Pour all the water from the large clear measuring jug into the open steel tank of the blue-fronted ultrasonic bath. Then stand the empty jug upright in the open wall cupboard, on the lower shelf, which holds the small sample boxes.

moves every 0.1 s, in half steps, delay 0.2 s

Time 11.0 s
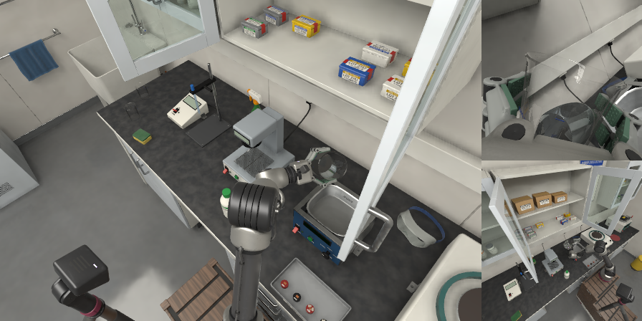C551 R565732429596506527515571431106

hold
R500496498502500500500
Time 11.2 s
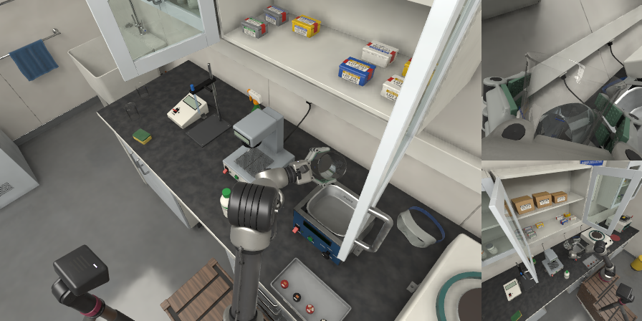C551 R565732429596506527515571431106

R500496498506500503500
R499498496510500503500
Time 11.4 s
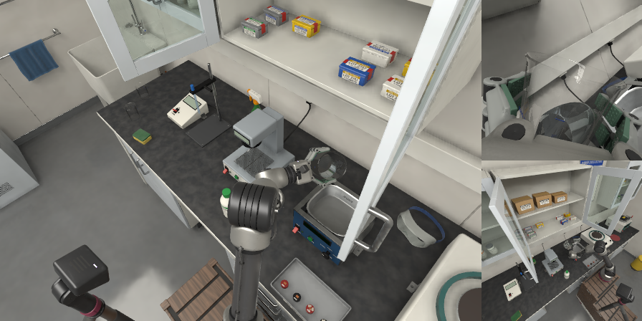C551 R565732429596506527515571431106

R499500494516500504500
R499502494522498505500
